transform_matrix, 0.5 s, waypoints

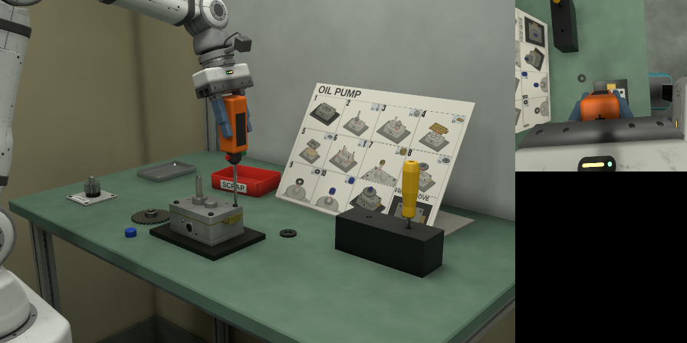R 549 -64 232, 3 -34 -94, -100 -9 0, 42. Camera -182 -963 491, 63 72 -29, 75 -66 -2
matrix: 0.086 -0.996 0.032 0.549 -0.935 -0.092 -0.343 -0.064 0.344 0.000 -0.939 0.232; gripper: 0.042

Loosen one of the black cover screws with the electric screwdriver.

matrix: 0.085 -0.996 0.033 0.549 -0.936 -0.091 -0.341 -0.064 0.342 -0.002 -0.940 0.222; gripper: 0.032
